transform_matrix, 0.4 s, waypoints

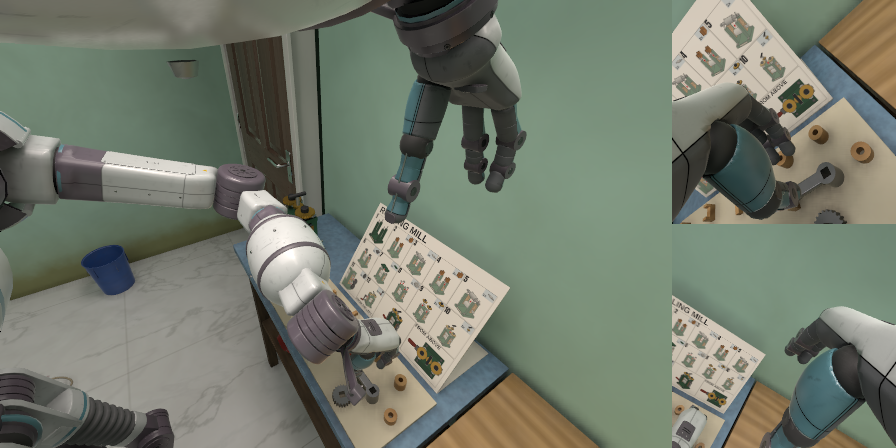R 578 -381 566, 0 0 -100, 100 0 0, 119, tips 21 -14 152, 30 130 154, 6 130 155. L 568 -293 115, -1 17 -99, -100 3 1, 32, tips 21 -32 153, 34 -84 155, 9 -84 155. Camera 311 -566 721, 46 70 -56, 83 -55 -1
right matrix: -0.001 1.000 0.002 0.578 1.000 0.001 -0.002 -0.381 -0.002 0.002 -1.000 0.566; gripper: 0.119; thumb: 0.021 -0.014 0.152; index: 0.030 0.130 0.154; middle: 0.006 0.130 0.155
left matrix: -0.028 -1.000 -0.005 0.568 -0.985 0.027 0.170 -0.293 -0.170 0.010 -0.985 0.115; gripper: 0.032; thumb: 0.021 -0.032 0.153; index: 0.034 -0.084 0.155; middle: 0.009 -0.084 0.155

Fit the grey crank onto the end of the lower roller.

right matrix: -0.001 1.000 0.003 0.578 1.000 0.001 -0.002 -0.381 -0.002 0.003 -1.000 0.566
left matrix: -0.026 -1.000 0.008 0.569 -0.985 0.027 0.168 -0.282 -0.168 -0.004 -0.986 0.058; gripper: 0.034; thumb: 0.021 -0.030 0.153; index: 0.034 -0.085 0.155; middle: 0.009 -0.085 0.155
